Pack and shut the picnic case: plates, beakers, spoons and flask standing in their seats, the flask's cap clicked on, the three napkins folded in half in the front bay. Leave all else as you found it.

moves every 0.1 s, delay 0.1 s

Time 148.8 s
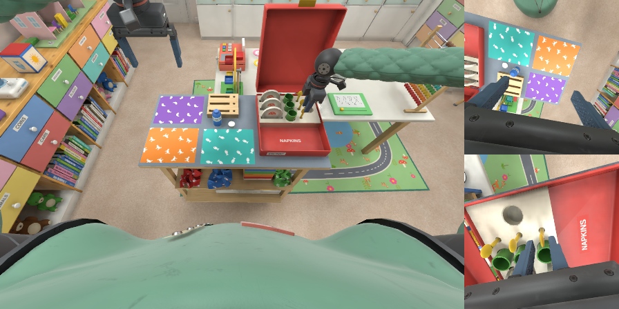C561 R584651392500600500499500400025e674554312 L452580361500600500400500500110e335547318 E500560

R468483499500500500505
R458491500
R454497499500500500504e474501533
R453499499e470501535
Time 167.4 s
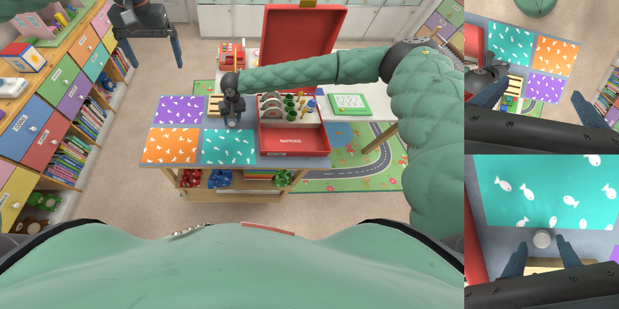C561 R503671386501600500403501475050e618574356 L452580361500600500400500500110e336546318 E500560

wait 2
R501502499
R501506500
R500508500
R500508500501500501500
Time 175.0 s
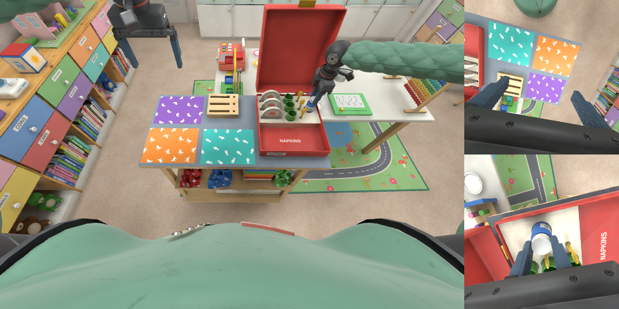C561 R597653405499600500499500400032e674556313 L452580361500600500400500500110e335546318 E500560

R499503499
R499504499
R499505499
R500505498
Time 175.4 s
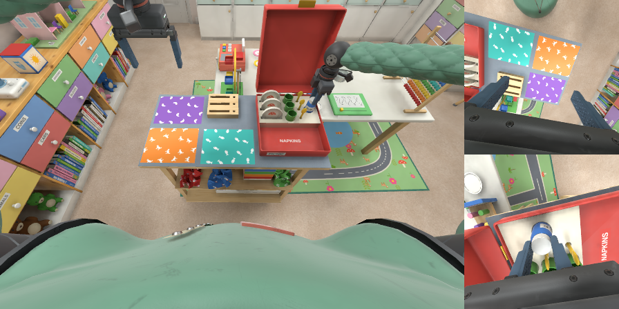C561 R597655406499600500499500400032e673557313 L452580361500600500400500500110e335546318 E500560

R500505498
hold
R500505499500500500500
hold
R500506498
R500507498
R500509498
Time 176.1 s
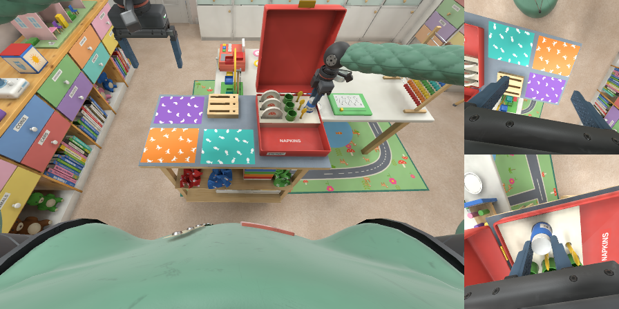C561 R597655406500600500499500400032e673557314 L452580362500600500400500500110e336547319 E500560

R500510499
R500511498
R500512498
hold
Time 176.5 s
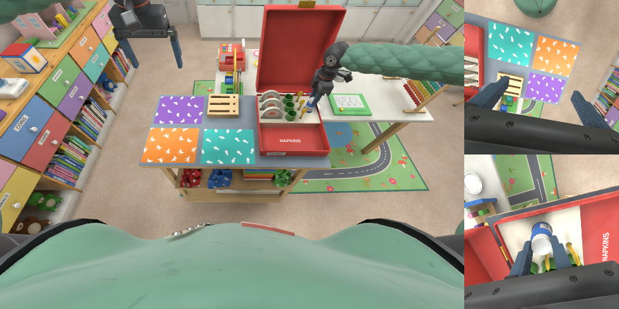C561 R597655406499600500499500400033e673557314 L452580362500600500400500500110e336547319 E500560

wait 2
R500507498
R500504498
R500502498
R500500498
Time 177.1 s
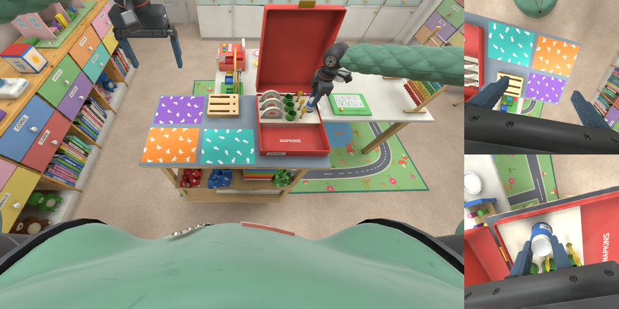C561 R597655406499600500499500400032e673557314 L452580362500600500400500500110e336547319 E500560

R500497498
R500495498
R500493499e496497506
R500492499
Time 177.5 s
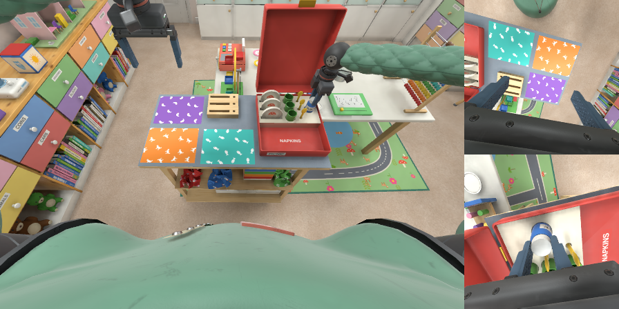C561 R597655405499600500499500400032e674557313 L452580361500600500400500500110e335546318 E500560

R499494499
hold
hold
hold
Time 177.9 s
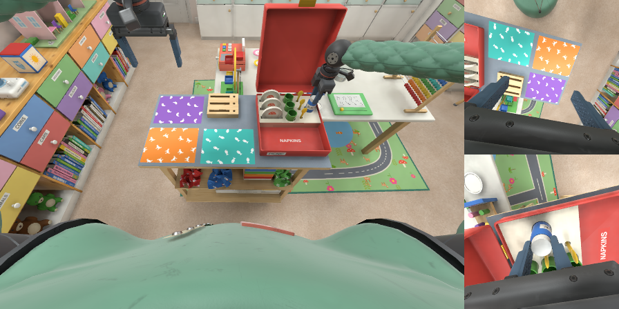C561 R597653405499600500499500400032e674555313 L452579361500600500400500500110e335546318 E500560

R500501499
R500503499
R500504499
R500504499
hold
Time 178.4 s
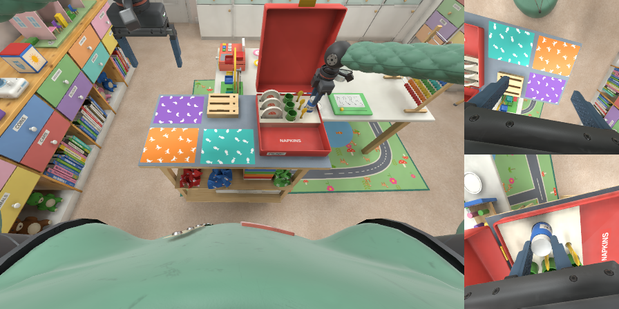C561 R597654405499600500499500400032e673556313 L452579361500600500400500500110e335546318 E500560

R500500498500500500514
hold
hold
hold
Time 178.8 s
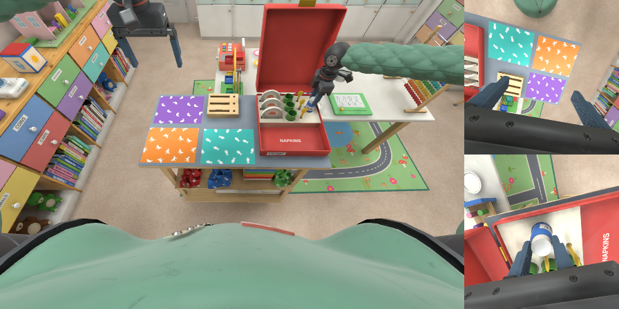C561 R597655405499600500499500400046e674556313 L452579361500600500400500500110e335546318 E500560

hold
R499498499
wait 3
R499493499 L501503499500498500500
R499487499500500499500 L502508498500495500495
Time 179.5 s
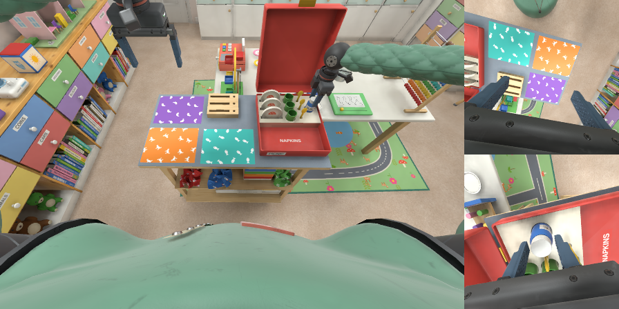C561 R597655405499600500499500400046e673556313 L452579361500600500400500500110e335546318 E500560

R499480499 L503513498500492500500
R498476497 L504517498500489500489
R495478489e501492499 L506522498500486500500
R490485479 L508526497500483500495
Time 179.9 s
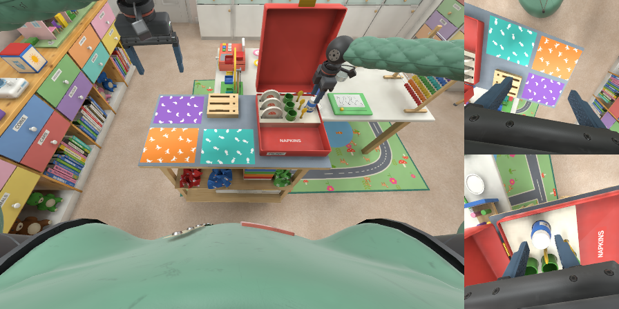C561 R597648405500600500499500400046e674554312 L453585361500600500401500489099e336549319 E500560

R485492469500500499500 L508528497501482500500
R481497463 L508529498501482500494
R479498460 L508529498500483499500
R479499459e502501496 L508529498500482499495e507513507
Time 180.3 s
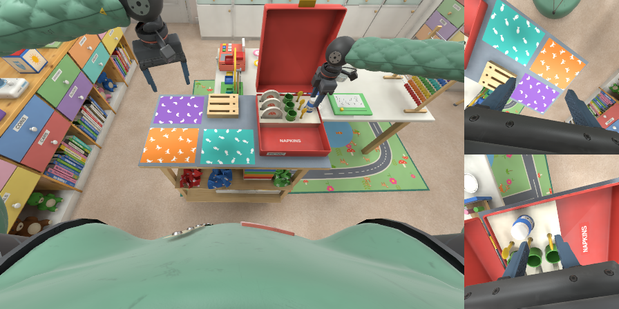C561 R591645393501600500499500400046e677553308 L457598361499600500407500463088e338554321 E500560

R479499459e501500498 L508529498500482500500
R477499461e500502500 L508529498500482500494
R472501465e495504508 L508529498500482500500
R465502471e490504517 L508529498501482500495
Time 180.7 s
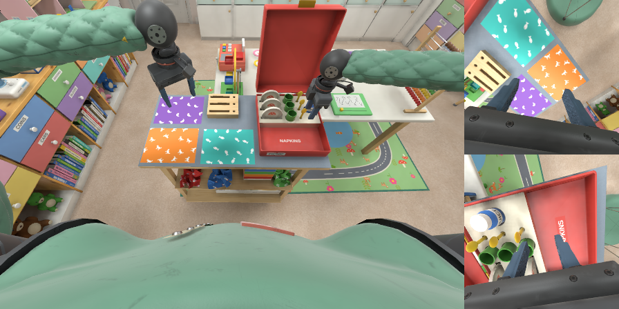C561 R582646376501600500499500400046e679554304 L461611360500600500420499440077e340560324 E500560

R460505479e483506527 L508530498501482500500e505514506
R457504486e478506533 L508528498500482499494e509519506
R456505489e474506535 L508528498500483499500e508522505
R455506490e473508536 L508530497500483500495
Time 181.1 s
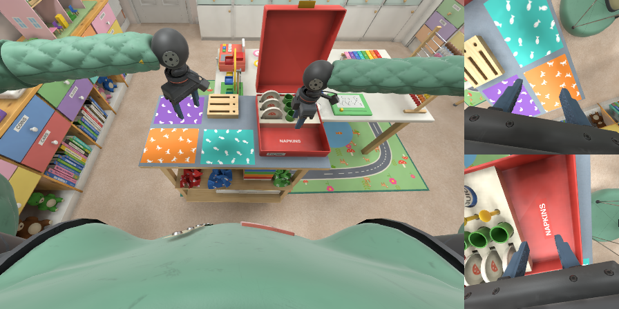C561 R566648367501600500499500400046e673555313 L465624360500600500439500421066e343567326 E500560

R456504491 L508527498501482500500
R456505490 L509529497500482500494
R456505490 L509528497500482500500
R456506490e466510533 L509528498500482500495
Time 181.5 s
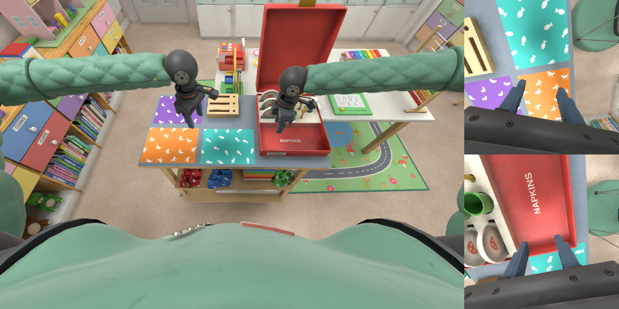C561 R547650363501600500499500400046e662558327 L469636359500600500462500407055e347575328 E500560

R457506491e464509532 L508529498501482500500
R460506491e467510528 L507528498501483500496
R468509492e471513522 L506525498500485499500
R476513494e477515516 L505522498500488499500
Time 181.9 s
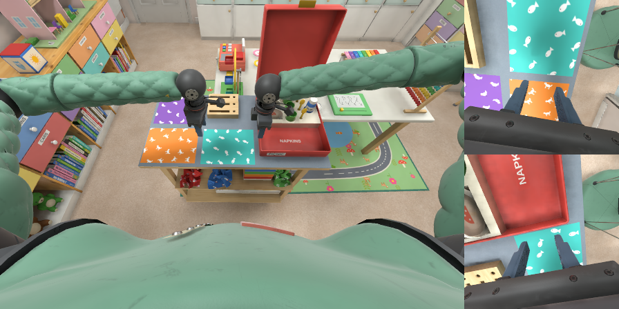C561 R529653359501600500499500400046e648562340 L472650359500600500488500401046e351584329 E500560

R485517496e482514511 L504521498500493500500
R493521497 L503522498
R498522499 L502523499
R500522499 L502523499
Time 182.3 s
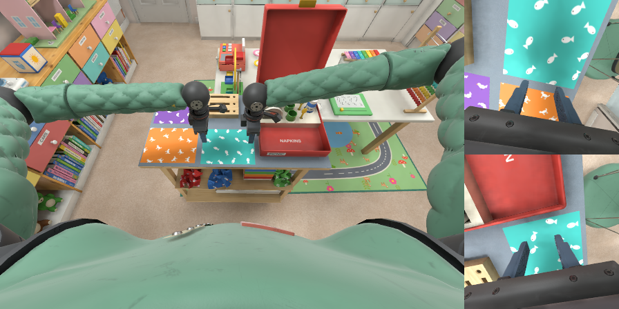C561 R522661358501600500499500400046e641567345 L474660358500600500500500400046e353590328 E500560

R501522499 L501523499
R501521499 L500522499
R500517499 L500517499
R500511499 L500512499
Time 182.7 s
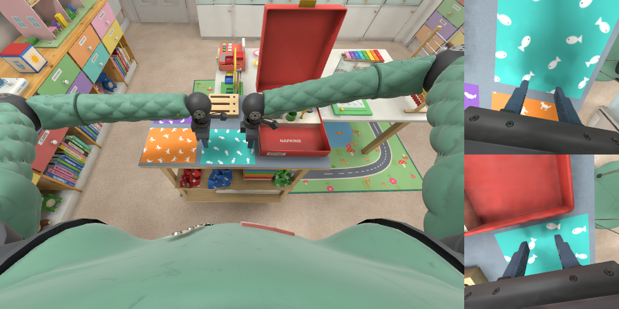C561 R522671358501600500499500400046e639573344 L474670358500600500500500400046e354595327 E500560

R500505499 L500506499
hold
hold
hold
hold
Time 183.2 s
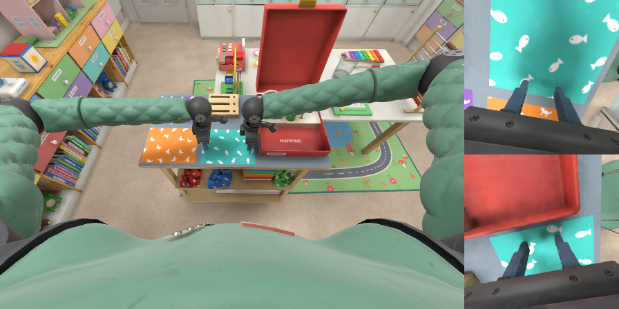C561 R522674358501600500499500400046e639575344 L474674358500600500499500400046e354596327 E500560

R501499499 L501499500
hold
R501499499
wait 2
R500502499 L501501499
R500504499 L501504499e503500503
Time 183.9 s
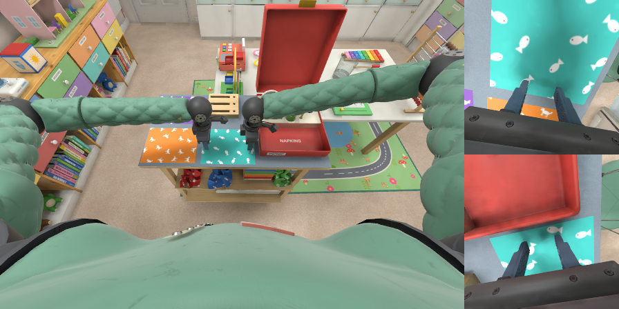C561 R522674358501600500499500400046e639575344 L474674358500600500499500400046e354596327 E500560

R500505499 L500505499
R500505500e497502502 L500505499501500500500
R500505500500500501500e496502502 L500505498
R500504500 L500504498
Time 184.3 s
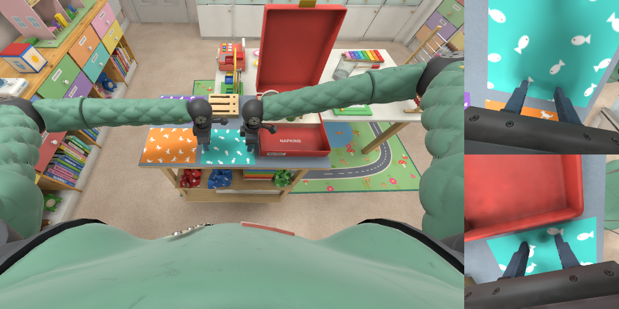C561 R522677358500600500499500400046e638576344 L474676358500600500500500400046e355597327 E500560

R500502499 L500502499
hold
hold
R500502499500500500494 L500501499500500500494
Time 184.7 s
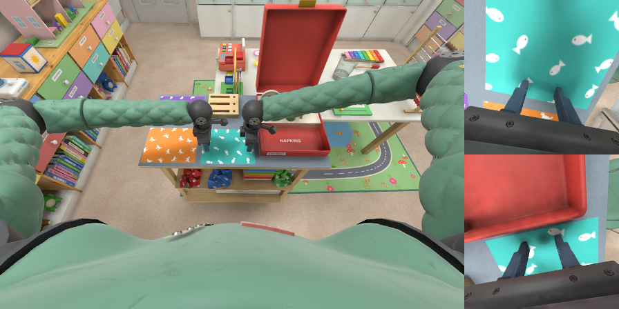C561 R522677358500600500499500400046e638576345 L474677359500600500500500400046e355597327 E500560

hold
hold
hold
hold
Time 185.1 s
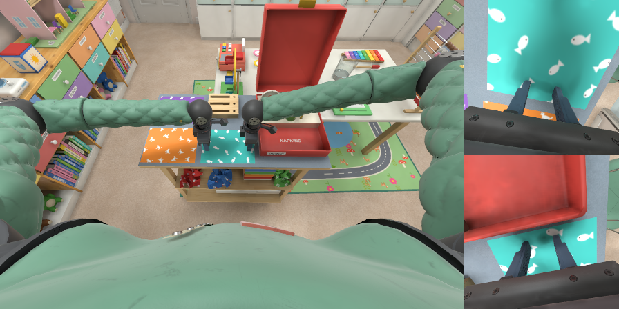C561 R522677358500600500499500400040e638576345 L474677359500600500500500400040e355597327 E500560

hold
R501502499500500500494 L500501499501500500494
hold
L500502499500500500494
hold
